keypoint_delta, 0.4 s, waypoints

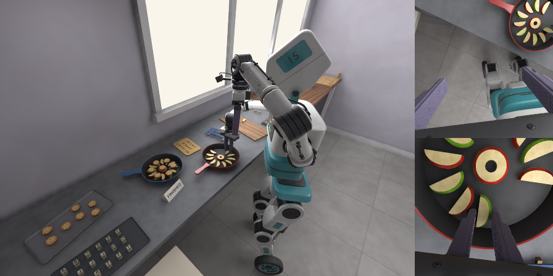R 147 828 1043, 0 100 -1, -73 1 68, 27. L 127 424 721, 0 100 0, 17 0 99, 128. Base. Camera 1718, 0 57 82, 100 0 0

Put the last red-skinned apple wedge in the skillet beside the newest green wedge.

R512451534506500494491500507 L500500500 B500500500
